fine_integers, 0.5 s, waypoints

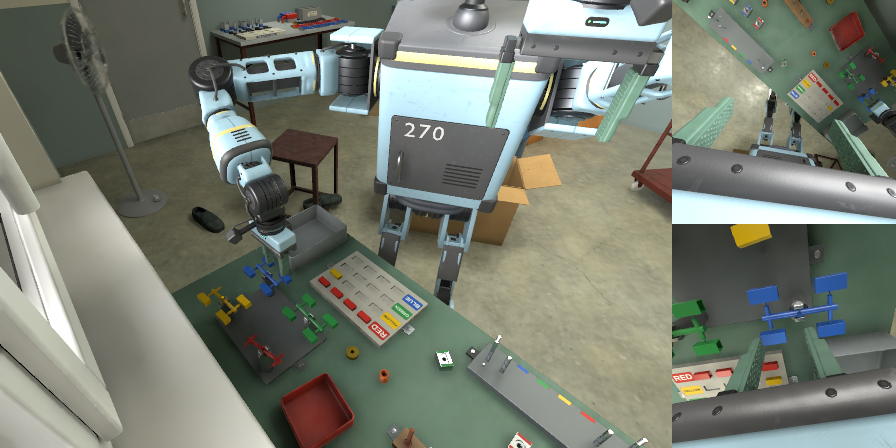R 386 -332 881, -1 0 -100, -47 -88 0, 47. L 474 98 1339, -1 0 -100, 0 -100 0, 110. Base. Camera 921 -23 1509, -74 -22 -64, -29 96 1
38562,-33165,88084,-30480,7567,126,4704,47370,9773,133869,31393,4,-83,11000,0,0,0

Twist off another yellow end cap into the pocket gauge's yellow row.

49708,-46074,87769,-30746,6647,-3,4704,47380,9771,133820,31396,3,-97,11000,6,-11,0
